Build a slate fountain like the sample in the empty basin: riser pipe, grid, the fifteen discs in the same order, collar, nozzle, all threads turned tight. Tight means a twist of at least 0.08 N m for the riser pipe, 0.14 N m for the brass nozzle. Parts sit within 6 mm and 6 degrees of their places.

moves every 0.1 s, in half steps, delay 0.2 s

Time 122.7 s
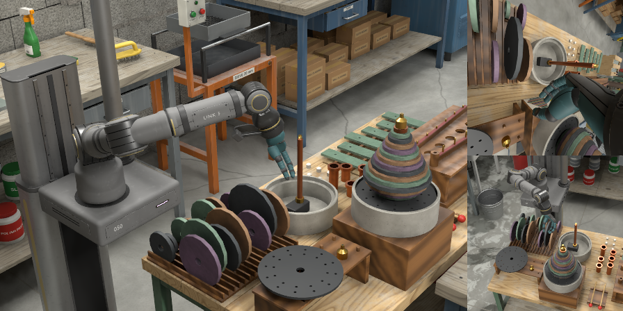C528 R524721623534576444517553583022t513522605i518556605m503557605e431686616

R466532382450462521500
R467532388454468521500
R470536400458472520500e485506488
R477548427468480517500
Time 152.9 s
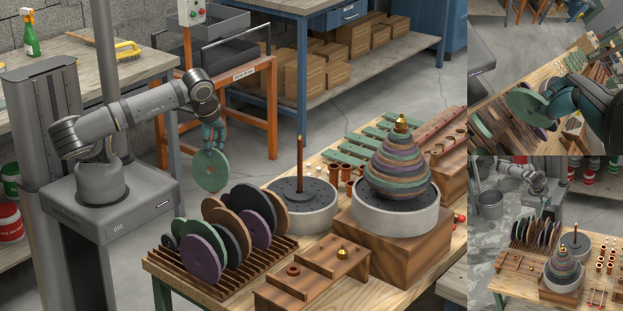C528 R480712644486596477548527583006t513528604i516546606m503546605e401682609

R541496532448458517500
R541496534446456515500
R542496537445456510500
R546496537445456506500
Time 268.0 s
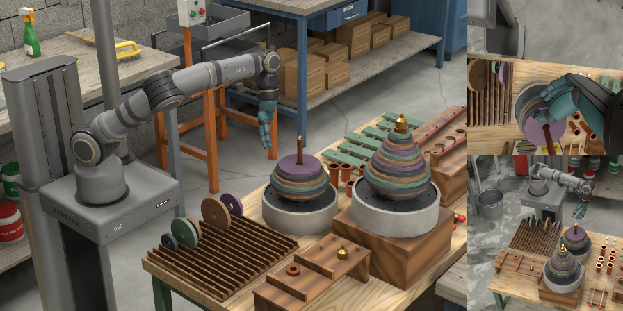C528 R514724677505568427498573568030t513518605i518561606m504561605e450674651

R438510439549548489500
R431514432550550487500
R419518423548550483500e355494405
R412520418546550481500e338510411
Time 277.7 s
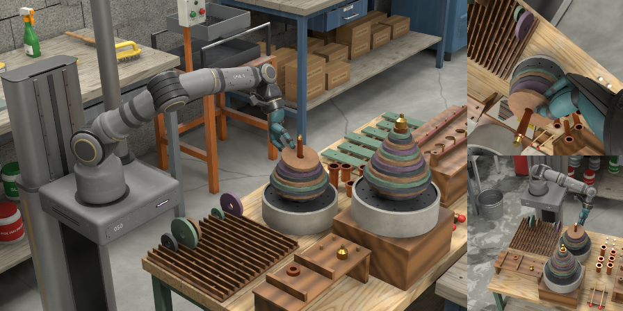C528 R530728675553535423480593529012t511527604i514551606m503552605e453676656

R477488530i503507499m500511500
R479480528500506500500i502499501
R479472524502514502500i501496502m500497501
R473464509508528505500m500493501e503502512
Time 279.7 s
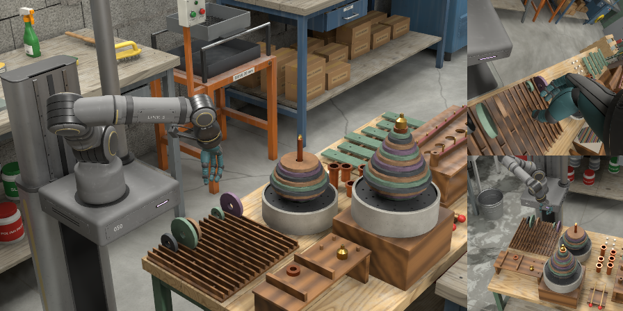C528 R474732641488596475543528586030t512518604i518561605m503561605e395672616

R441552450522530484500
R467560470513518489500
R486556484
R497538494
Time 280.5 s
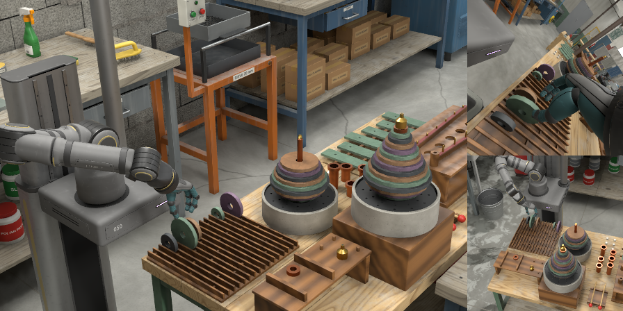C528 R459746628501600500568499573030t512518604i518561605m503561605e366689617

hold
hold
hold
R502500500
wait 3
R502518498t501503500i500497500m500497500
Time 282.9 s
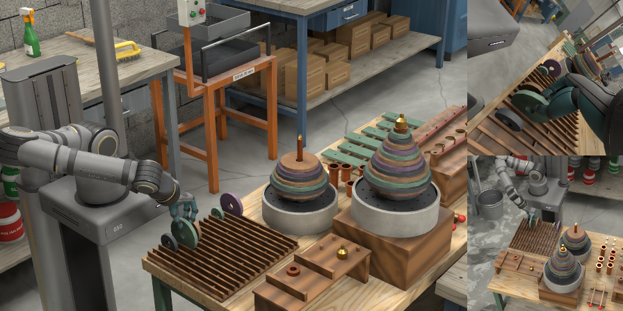C528 R459755629501600500568499573006t513529604i518547605m503548605e367690615

R502460500
R504428502498498502500
R509404507495496506500
R532406519484484514500
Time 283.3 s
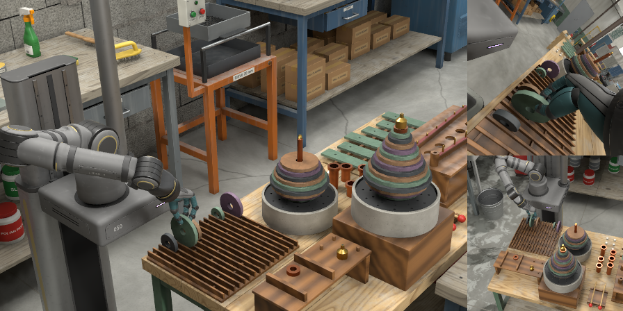C528 R459751628501600500568500573006t513529604i519547605m503548605e367690616

R555424536474472521500e600434488
R575440550463462526500
R585446557457458528500
R586448559453456525500
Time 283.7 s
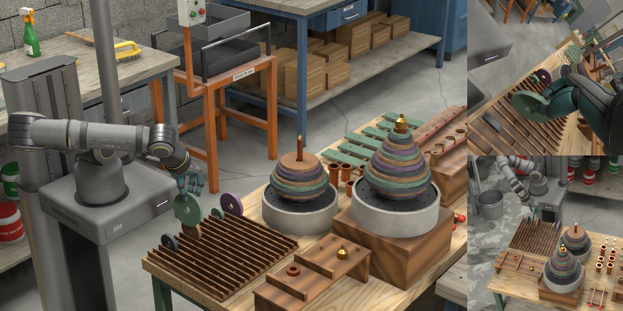C528 R465736632492599489559514579006t513529604i519546605m503548605e375681616

R586448561451456523500
R584450559450454519500
R584450561448454517500
R582450561446454513500
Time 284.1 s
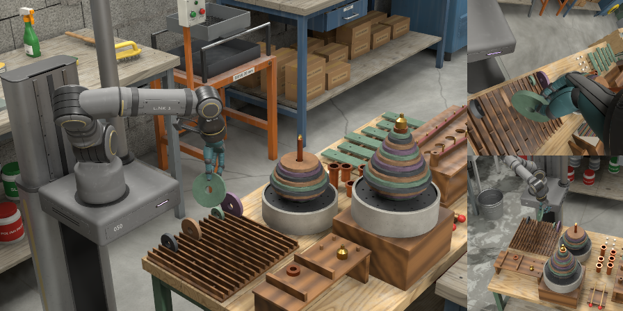C528 R480727641484589458533545583006t513529604i519547605m503548605e402668620

R580450561445454508500e612492580
R578454560445454502500e601502577
R578458558446454500500
R578466558446454496500
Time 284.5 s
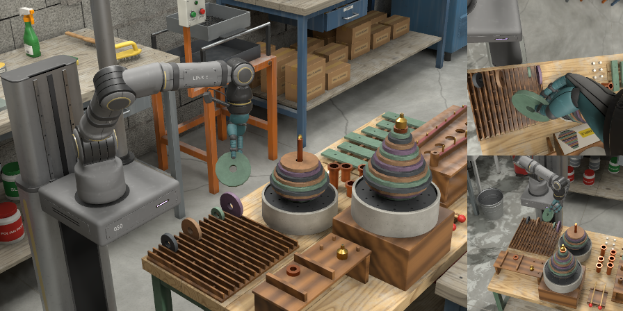C528 R494718650493570429506572570006t513529604i519546605m503548605e425663633

R576472558444454494500
R577478556445454488500
R577482554445454486500
R577486552448454482500
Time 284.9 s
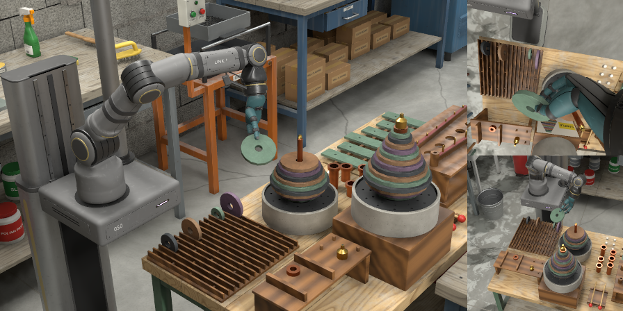C528 R509711660516543411492590542006t513529604i519546605m503548605e439665647

R575492550450454481500e535522552
R568494545454456479500e526520539
R558498538462462480500
R543510527474472483500
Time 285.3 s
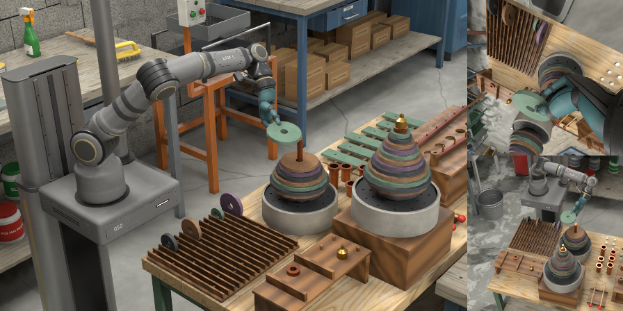C528 R524707669543511410495599510006t513529604i519546605m503548605e447668658

R527522515483482488500
R514520505
R504510502
R500504500500498500500
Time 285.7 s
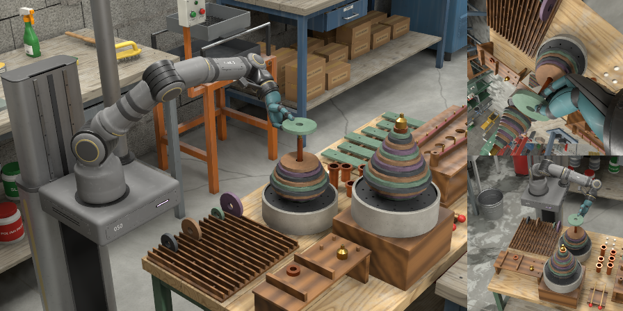C528 R531709674556493418504600494006t513529604i519546605m503548605e450671663

hold
hold
hold
Rt503520492i498486494m501493497
R496498496
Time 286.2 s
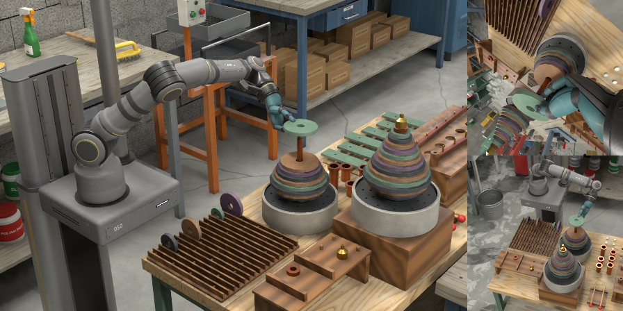C528 R532710674557492418504600494006t513529604i519546605m503548605e451672663

hold
hold
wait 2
R498510498
R498522498
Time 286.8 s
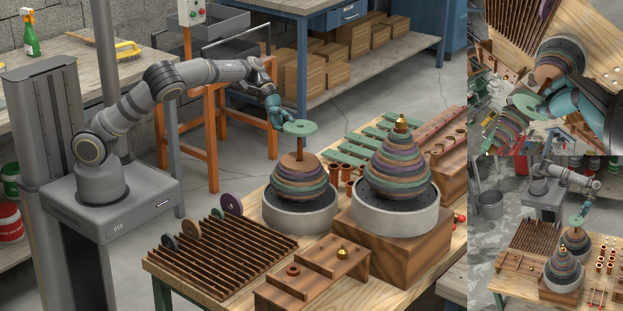C528 R531710674557493418504600494006t513529604i519546605m503547605e450671663

R498530498502500500500
R500530500
R500526500504500502500
R498522500506500505500
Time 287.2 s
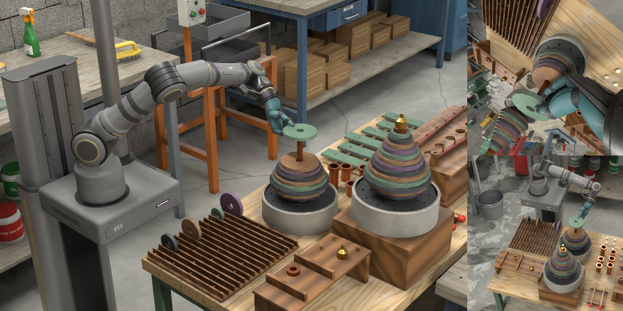C528 R531714674557493418504600494006t513529604i519546605m503547605e451672663

R498520498508500505500
R498520498509500507500
R500524498515500510500
R500528498523500514500
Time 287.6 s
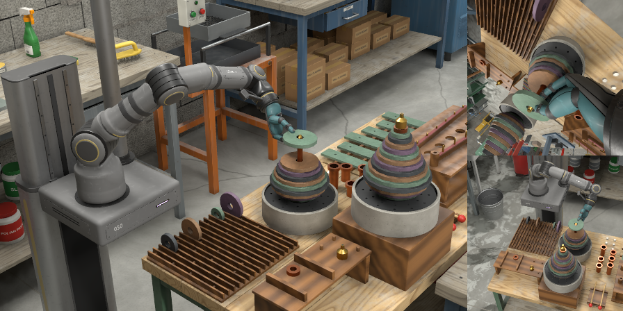C528 R531718674557497418502600498006t513529604i519546605m503547605e452673662

R500528496528502519500
R500524496532502521500e507516473
R500516496534500522500
R501508494534500522500
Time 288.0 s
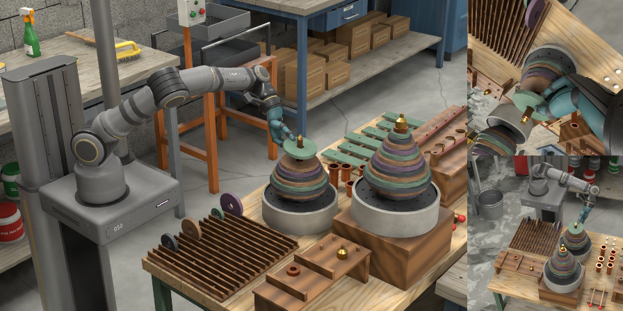C528 R532724674556514418492599511006t513529604i519546605m503547605e453675660

R498502496528500517500
R500500496521500512500
R500500498511500507500
hold
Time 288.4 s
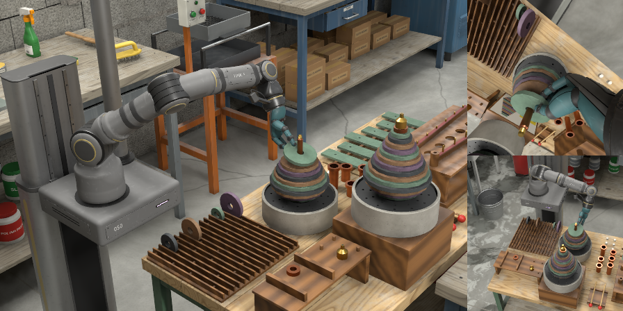C528 R532726674553535423481594530006t513529604i519546605m503548605e453677655

hold
hold
Rt502510497i499492497m500496498
R498496498t500499500i500499500m500499500
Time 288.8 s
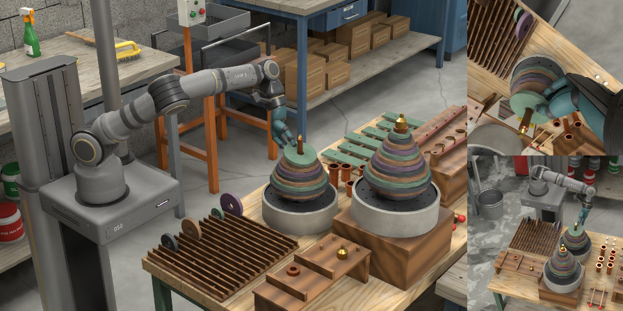C528 R532726674552539424479592533006t513529604i519547606m503548605e454677655

Ri500501500m500501500
R498494498t500499500i500501500m500502500
Rt500498500i500502500m500502500
R496494502t500497500i500502500m500503500
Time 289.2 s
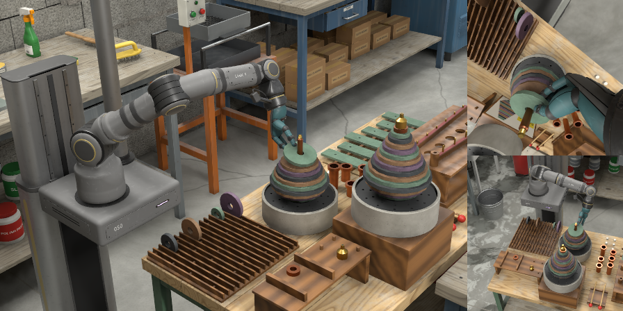C528 R532726674552539424479592533009t513527604i519549606m503549606e454677655

R491492509t500492500i500510499m500509499
R484490518t500492500i500513498m500512499
R481490526i499513497m500508499
R479488528500502500500i498508498m500504500
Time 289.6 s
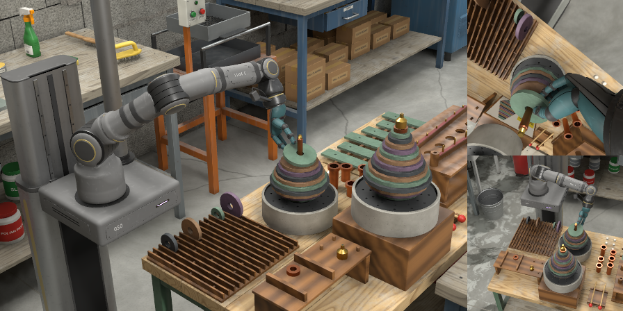C528 R531725675552539424478592533021t513523604i519555606m503556605e453677655

R481482528500506500500i499502500
R481472526502514500500i500497501m500499500
R476466518506526503500
R467470505513538507500i500496501
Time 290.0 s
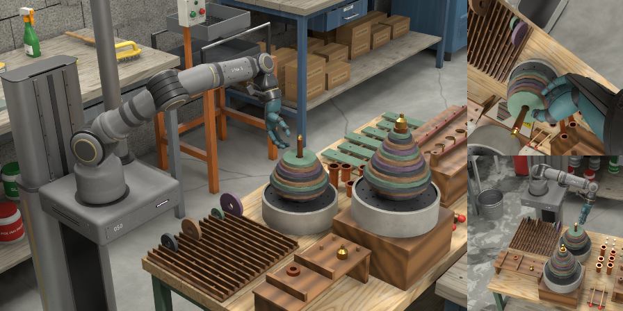C528 R527723680551539423479592533033t513518604i518565604m503562605e453675657

R453494485525546513500m500499500e498502482
R439518468537550514500e487498446
R432536457545550513500e474494419
R430540455547550511500e461490410
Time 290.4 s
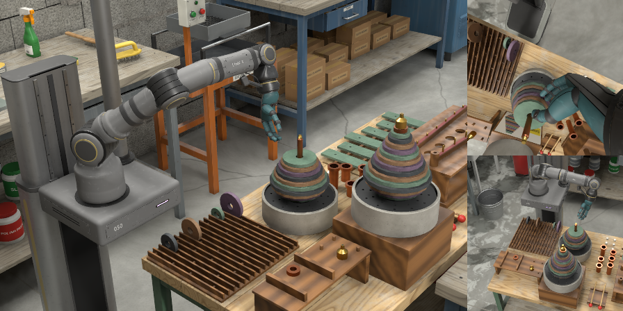C528 R521720681531549418484587546030t513518604i518561605m503561605e453675659

R434538457550550507500e453490407
R440534460550552503500e445494406
R446530462550552499500
R451528465551552497500
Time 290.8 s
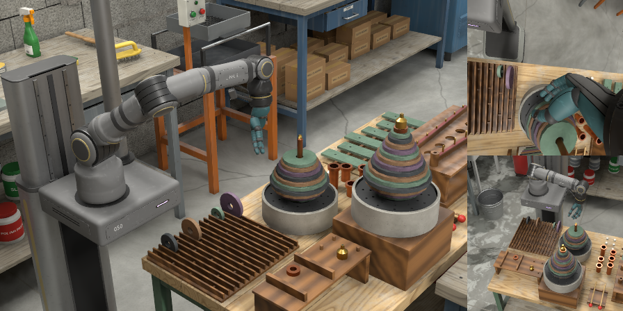C528 R508728674504572430497570572030t513518604i518560605m503561605e447674644

R457524467549550493500
R461522470549550489500
R463520472548550483500
R463520472546550481500
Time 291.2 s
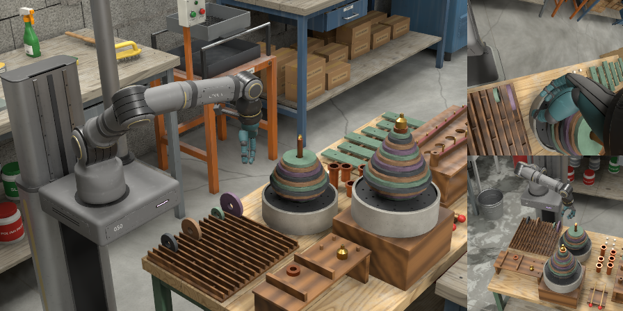C528 R499733669489589456524545586030t513518604i518560605m503561605e435673629

R463520472542550478500
R464522474538548478500
R468534479532540479500e407524462
R475550485524530482500e433526471
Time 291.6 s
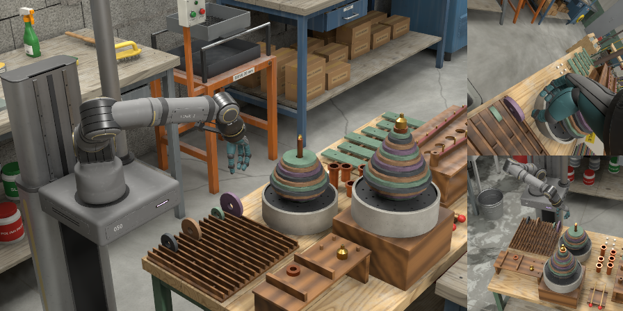C528 R493737665491599485554517583030t513518604i518560605m503561605e418675617

R485558490515518488500
R492556495
R498538498
hold
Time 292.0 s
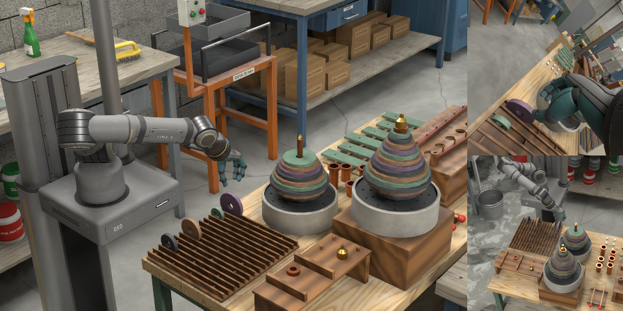C528 R489746663500600500568500573030t513518604i518560605m503561605e405678612

hold
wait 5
R502500500
hold
hold
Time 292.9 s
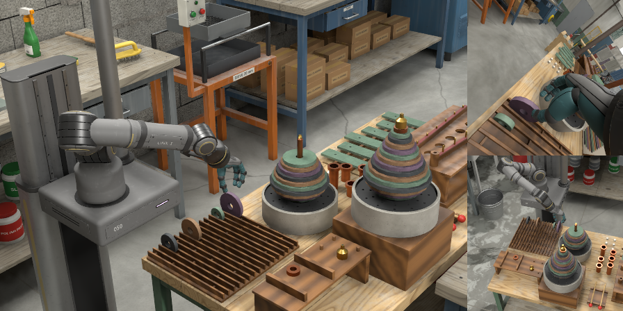C528 R489749663501600500568500573030t513518604i518560605m503561605e405679611

hold
R498516498t500502500i500497500m500498500
R498532498t500504500i500495500m500495500
R498542498i500495500
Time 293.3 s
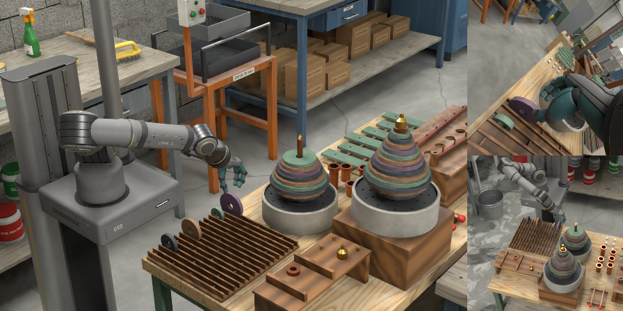C528 R490750663501600500568500573030t513518604i518560605m503561605e405679611

R498540498t500504500i500495500m500495500
R498528498t500504500i500495500m500495500
Ri500495500m500495500
Rt500504500i500495500m500495500
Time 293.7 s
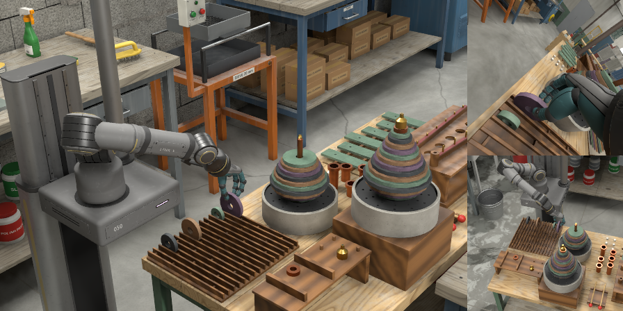C528 R489756663500600500568500573020t513522604i518554605m503555605e407680611

R500500500t499504500i500495500m500495500
Rt499504500i500495500m500495500
Rt500504500i500494500m500495500
Rt500501500i500499500m500499500
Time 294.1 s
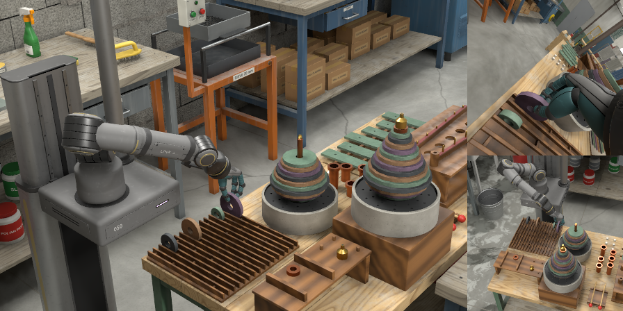C528 R489757663501600500568499573010t513526604i518549606m503549605e408681611

Rt501508498i500495498m500498499
Rt501515495i499491496m501496498
Rt502520492i499488494m501494496
hold
R500496498t502519493i499487495m500493497
R500480498
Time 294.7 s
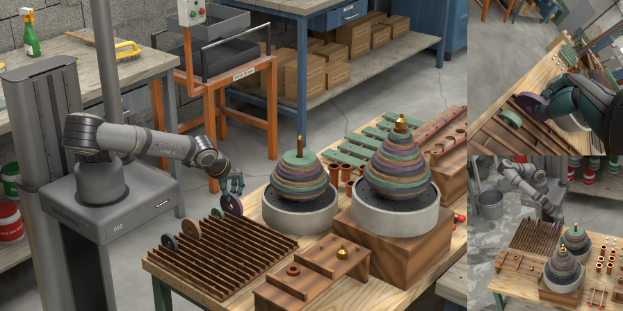C528 R489757663500600500568500573006t513528604i518547605m504547605e408681611

R502462498
R510436501496496504500
R520416504489488509500
R539400510478476518500
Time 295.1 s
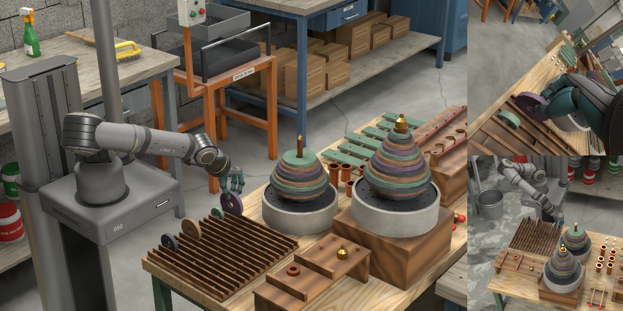C528 R489755663501600500568500573006t513528604i518546606m503547605e407680611

R557394516469468523500
R568392521463462526500
R572392524459458526500
R568398523455456524500
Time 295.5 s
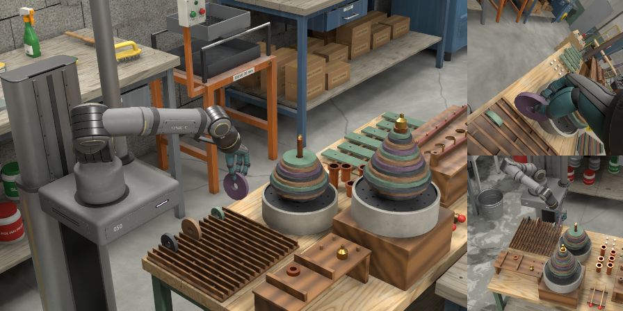C528 R495739664493599488559514580006t513528604i518546606m503547605e415676615

R564404523452456521500e618498605
R558418520450456517500
R554432518448456515500
R548446517447458511500
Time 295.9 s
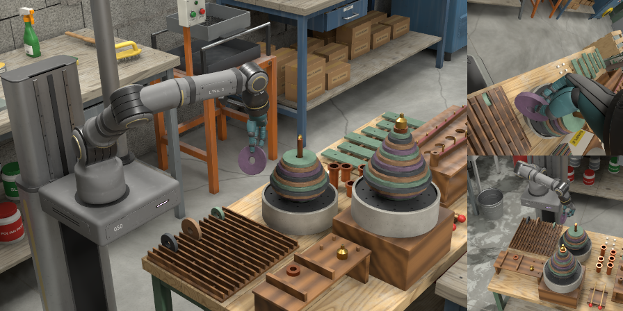C528 R507721667485591461533542584006t513528604i518546606m503547605e437673631

R543456514447458507500
R537468514445456502500
R533480509446456500500
R529490509446456496500
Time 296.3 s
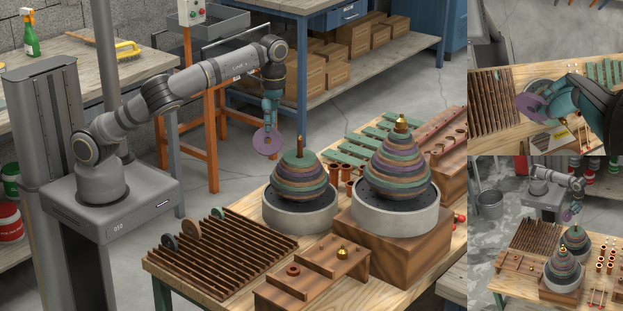C528 R516710670493573432508568573006t513528604i518546606m503547605e451675651

R527498507446456492500
R527500507447456488500
R526502505447456486500
R526502505450456483500
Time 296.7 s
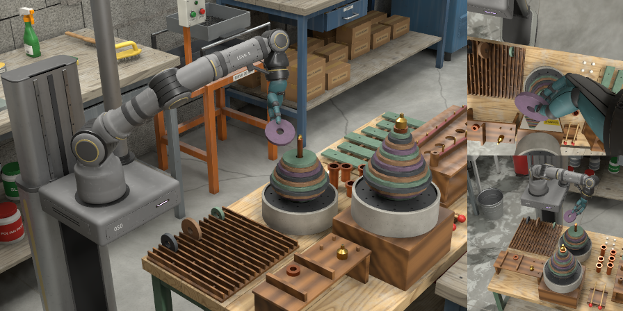C528 R523707671514548413493588547006t513528604i518546606m503547605e454676662

R524504504454456481500e484480494
R522502502458460480500e485482490
R518504502466466482500
R512512499475476485500
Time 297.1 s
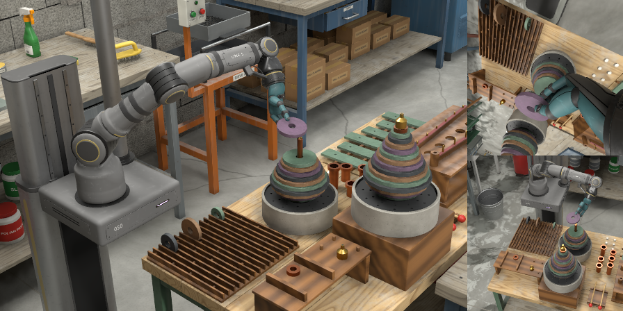C528 R528707672541517410493598516006t513528604i518546606m503547605e452673664

R508522501487484491500
R504518498494492495500
R500510498
hold
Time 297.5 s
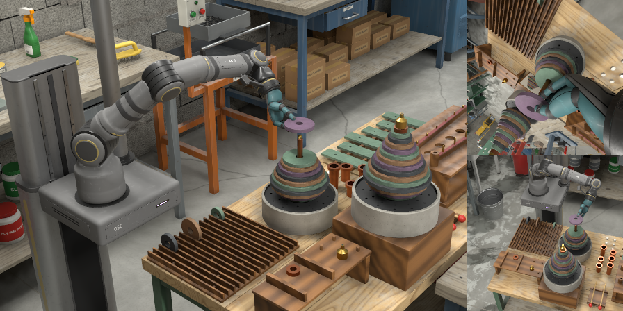C528 R532708673556498417501600498006t513528604i518546606m503547605e450671662

hold
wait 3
R498496496
Rt503519493i498486494
hold
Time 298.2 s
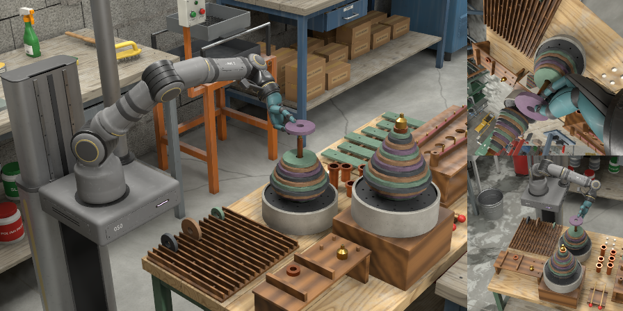C528 R532709673557497418502600498006t513528604i518546606m503547605e450671662

hold
R498512500
R500526500502500502500
R500534500504500502500
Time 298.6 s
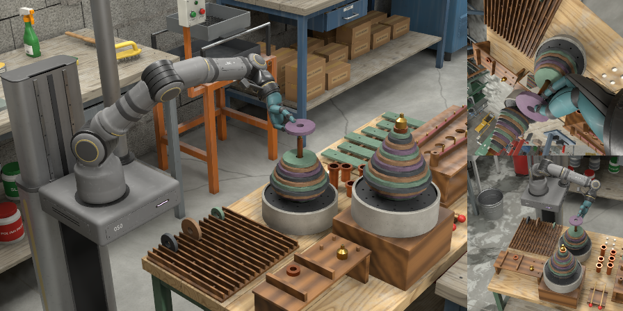C528 R532709673557497418502600498006t513528604i517547606m503547605e450671662

R498532500504500502500
R498528498506500503500
R498524498508500505500
R498522498510500505500
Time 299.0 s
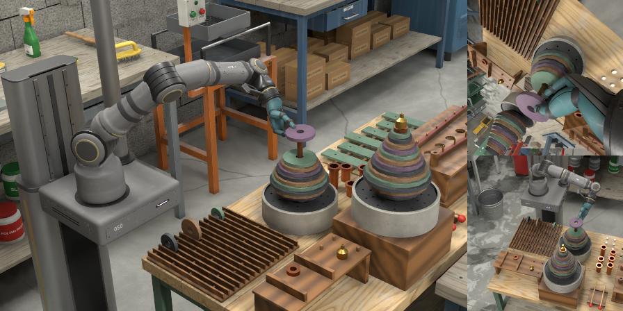C528 R532714673557499418500600499006t513528604i517547606m503546605e451672662

R498520498511500507500
R498520498519500512500t501519493
R500520498526500519500
R500516496534500524500e507514473
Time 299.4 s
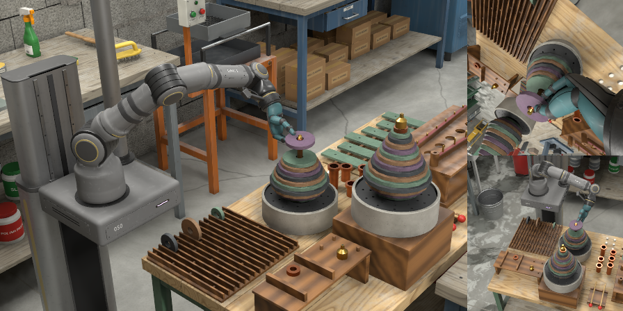C528 R532719673557505418497600504006t513528604i517547606m503546605e451673661

R500512496534500524500
R501504494530498519500
R500502496523498514500
hold
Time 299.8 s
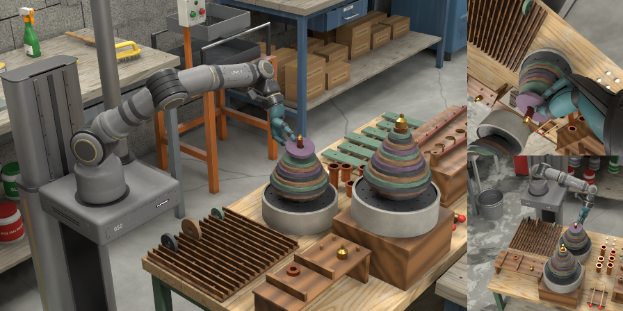C528 R532723673555526421485596522006t513528604i517546606m503546605e452675657

R500500498506500505500
hold
hold
hold
